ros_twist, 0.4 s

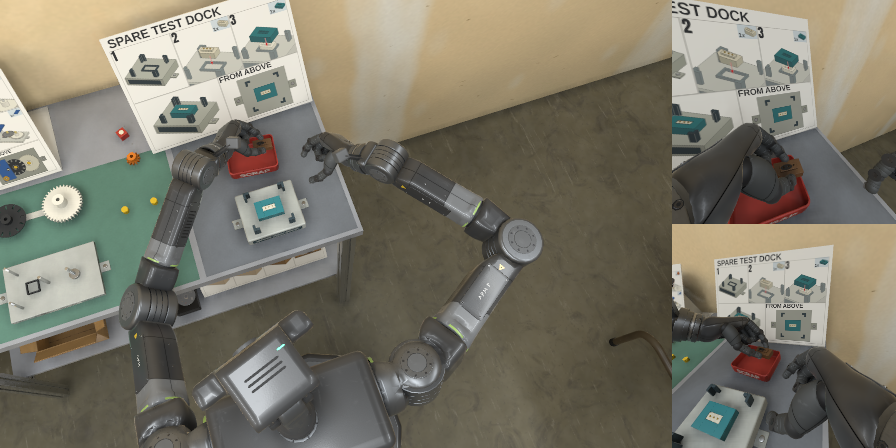R 562 -188 94, 1 66 -75, 100 -3 -2, 34, tips 15 13 124, 15 80 125, 7 44 74, -10 40 66, -22 39 60. L 666 -98 70, -8 -65 -75, -99 11 0, 8, tips 15 -31 124, 16 -64 125, 6 -45 63, -10 -43 56, -22 -42 51. Base. Camera 0 -53 1304, 32 -11 -94, -33 -94 0

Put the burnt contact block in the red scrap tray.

right_twist: {linear: {x: 0.001, y: 0.000, z: -0.001}, angular: {x: 0.00, y: 0.00, z: 0.00}}
right_gripper: {position: 0.034}
right_thumb: {thumb_x: 0.000, thumb_y: 0.000, thumb_z: 0.000}
right_index: {index_x: 0.000, index_y: 0.000, index_z: 0.000}
right_middle: {middle_x: 0.000, middle_y: 0.000, middle_z: 0.000}
right_ring: {ring_x: 0.000, ring_y: 0.000, ring_z: 0.000}
right_little: {little_x: 0.000, little_y: 0.000, little_z: 0.000}
left_twist: {linear: {x: 0.000, y: 0.001, z: -0.004}, angular: {x: 0.00, y: -0.01, z: -0.01}}
left_gripper: {position: 0.000}
left_thumb: {thumb_x: 0.000, thumb_y: 0.000, thumb_z: 0.000}
left_index: {index_x: 0.000, index_y: 0.000, index_z: 0.000}
left_middle: {middle_x: 0.000, middle_y: 0.000, middle_z: 0.000}
left_ring: {ring_x: 0.000, ring_y: 0.000, ring_z: 0.000}
left_little: {little_x: 0.000, little_y: 0.000, little_z: 0.000}
cmd_vel: {linear: {x: 0.000, y: 0.000}, angular: {z: 0.000}}
